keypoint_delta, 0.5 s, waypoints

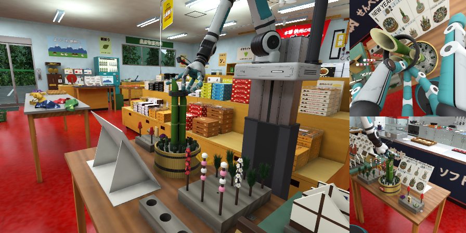R 54 73 918, -44 81 -39, 60 58 54, 8, tips 0 -14 147, 107 -35 135, 7 9 147, -7 9 147, -110 -36 132. Base. Camera 1190, 0 22 98, 100 -2 0

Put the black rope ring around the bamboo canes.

R502572502500500501494495496t500502499i505498495m499498499r501499499l500500500 B500500500
